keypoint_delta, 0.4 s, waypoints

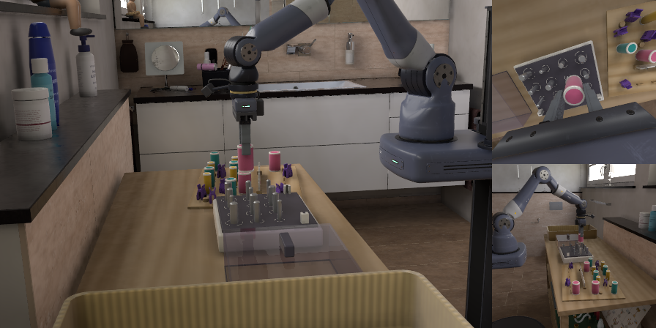R -10 285 1373, 0 100 1, -10 -1 100, 37. Base. Camera 1256, -1 23 97, 100 3 0

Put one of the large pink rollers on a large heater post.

R467517360498499504499500492 B500500500
